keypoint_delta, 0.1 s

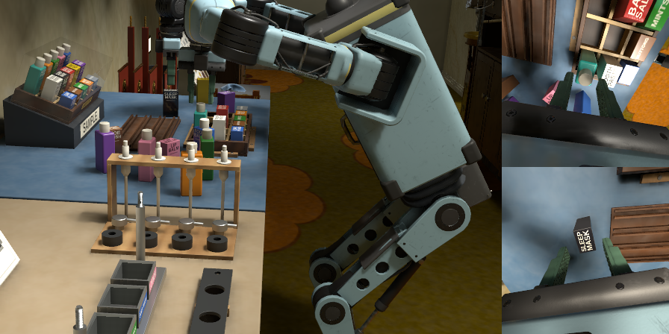R -214 413 2054, -1 100 1, 12 1 -99, 52. L -105 393 1725, -1 100 -1, 100 1 -3, 36. Base. Camera 525, 1 31 95, 100 -4 0

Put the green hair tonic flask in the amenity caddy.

R500500500 L502482474518500499486500499 B500500500
